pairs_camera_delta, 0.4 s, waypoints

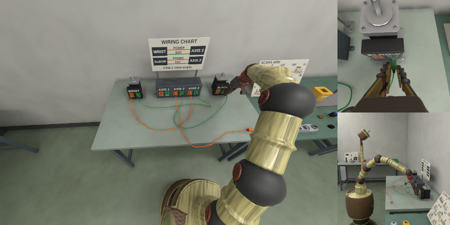R 471 -160 904, -3 27 96, 100 -5 4, 17. Camera 703, 0 -60 -80

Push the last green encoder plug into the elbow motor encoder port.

position x=+0 y=-7 z=+6 grip=-17
